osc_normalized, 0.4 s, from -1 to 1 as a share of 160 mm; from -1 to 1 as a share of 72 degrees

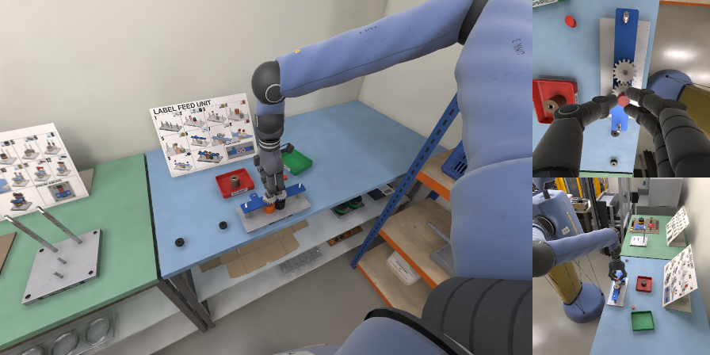R 611 -199 135, 0 0 -100, -99 -13 0, 10, tips 0 -17 176, 15 16 178, -15 15 177. Base. Camera 135 -32 673, 68 -22 -70, -32 -95 0

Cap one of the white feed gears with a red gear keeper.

[-0.007, -0.002, -0.038, 0.001, 0.001, 0.008, 1.00, 0.000, 0.000, 0.000, 0.000, 0.000, 0.000, 0.000, 0.000, 0.000, 0.000, 0.000, 0.000]
